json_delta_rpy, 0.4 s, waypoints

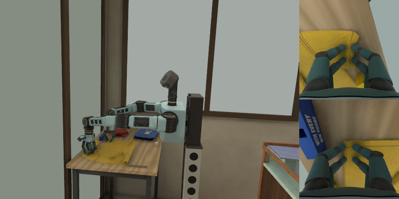R 535 -177 816, 0 0 -100, -100 3 0, 14, tips 19 -15 131, 19 15 131, -19 15 131, -19 -14 131. L 609 95 816, 0 1 -100, 85 -53 0, 12, tips 19 13 131, 19 -15 131, -19 -15 131, -19 14 131. Base. Camera 106 1585 1450, 6 -99 -16, -100 -7 4

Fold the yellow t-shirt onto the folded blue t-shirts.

{"right": {"position": {"x": -4.3, "y": 0.2, "z": -2.7}, "rotation": {"roll": 0.0, "pitch": -0.2, "yaw": 0.0}, "grip": 0.02, "thumb": {"thumb_x": 0.0, "thumb_y": 6.2, "thumb_z": 0.0}, "index": {"index_x": 0.0, "index_y": -5.1, "index_z": 0.0}, "middle": {"middle_x": 0.0, "middle_y": -5.7, "middle_z": -0.1}, "ring": {"ring_x": 0.0, "ring_y": 7.5, "ring_z": 0.1}}, "left": {"position": {"x": -3.5, "y": 2.1, "z": -3.6}, "rotation": {"roll": -0.2, "pitch": 0.0, "yaw": 0.0}, "grip": 0.00, "thumb": {"thumb_x": 0.0, "thumb_y": -7.9, "thumb_z": 0.0}, "index": {"index_x": 0.0, "index_y": 7.2, "index_z": 0.0}, "middle": {"middle_x": 0.0, "middle_y": 6.1, "middle_z": -0.1}, "ring": {"ring_x": 0.0, "ring_y": -7.7, "ring_z": 0.0}}, "base": {"forward": -0.2, "left": 0.1, "turn_left": 0.0}}
